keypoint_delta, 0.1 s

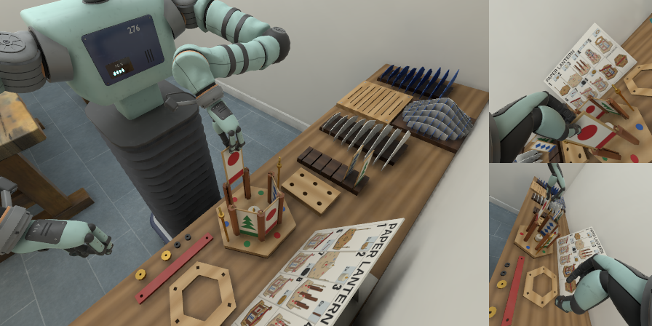R -290 399 171, 0 100 0, 100 0 8, 16, tips 13 20 104, 13 60 105, 5 36 62. L -62 411 429, 4 100 -1, -74 4 67, 0, tips 12 -34 105, 17 -45 106, 4 -46 105. Base. Camera 689, -5 74 67, 100 7 0

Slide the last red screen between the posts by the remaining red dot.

R500500500t500499500i500500500m500500500 L499536500497499504504499498t501491497i499507497m500503499
